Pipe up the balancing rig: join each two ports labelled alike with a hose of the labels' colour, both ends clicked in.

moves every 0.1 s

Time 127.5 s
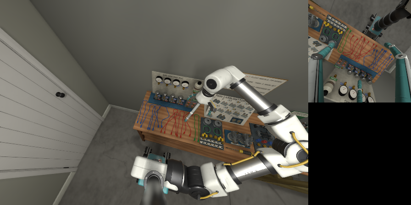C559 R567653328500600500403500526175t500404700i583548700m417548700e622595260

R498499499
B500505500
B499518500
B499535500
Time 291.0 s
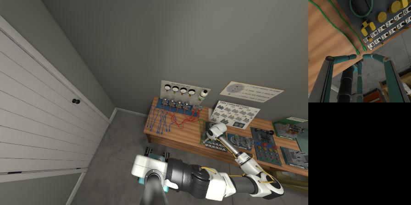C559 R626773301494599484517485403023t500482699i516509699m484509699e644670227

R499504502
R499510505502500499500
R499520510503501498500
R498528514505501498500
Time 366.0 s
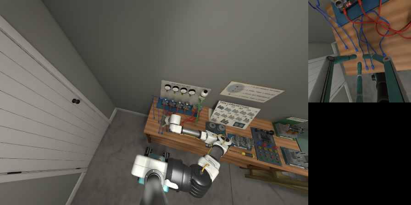C559 R525758345480595524540530413022t500482699i515509699m485509700e621696283

R467533460464512489500
R471534465469511489500
R475531470474509490500
R482524477480507492500
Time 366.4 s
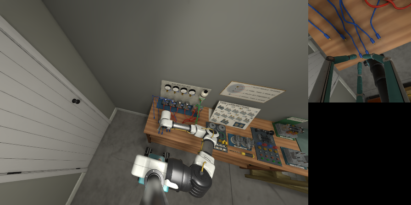C559 R517769332492599492530495405022t500482699i515509699m485509700e606700297

R487517483486505495500
R492510490492503497500
hold
hold
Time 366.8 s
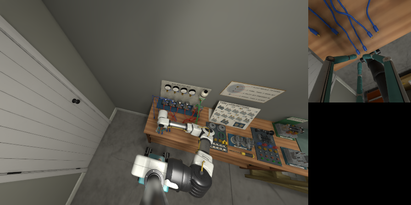C559 R515772328495598483527485405022t500482699i515509699m485509700e601702300

hold
hold
R499503501501500500500
R499508504502500499500
R498516507503500499500
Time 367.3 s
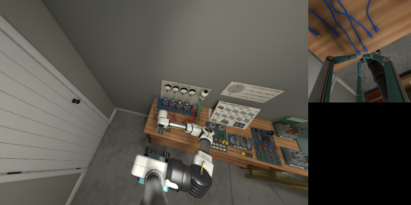C559 R516773329496599483527485405022t500482699i515509699m485509700e600702300

R497523511504500499500
R497528513505500499500
R497530513505500499500
R498528510505500499500
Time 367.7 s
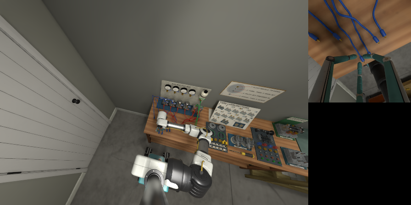C559 R515783333497599488526489404022t500482699i515509699m485509700e598705299

R498524507
R498519502
R498514499
R498509497
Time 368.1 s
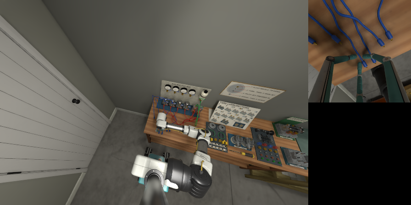C559 R515789335497599490526491404022t500482699i515509699m485509700e597707298

R498506496t500502500i498499500m503498500
R498503497t500505500i496498500m505497500
R498502498i496498500
Rt500504500i496497500m505497500
